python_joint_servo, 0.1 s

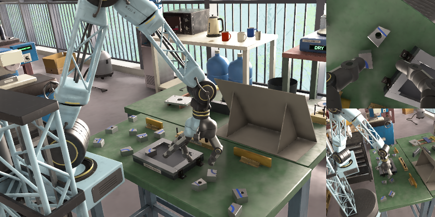R joints 51 17 12 131 -2 35 -145, 410 -286 106, -2 6 -100, -29 96 6, 56, tips 0 -41 176, 30 125 157, 0 39 178, -30 125 157. Torso joints 491. Camera -524 -843 767, 74 56 -38, 57 -82 -9
arm.servo_j([0.892, 0.291, 0.205, 2.289, -0.034, 0.620, -2.527])
arm.gripper.move(0.056)
arm.move_thumb(0.000, -0.041, 0.176)
arm.move_index(0.030, 0.125, 0.157)
arm.move_middle(0.000, 0.039, 0.178)
arm.move_ring(-0.030, 0.125, 0.157)
torso.move(0.491)

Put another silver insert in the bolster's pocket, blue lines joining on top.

arm.servo_j([0.984, 0.343, 0.200, 2.209, -0.083, 0.641, -2.720])
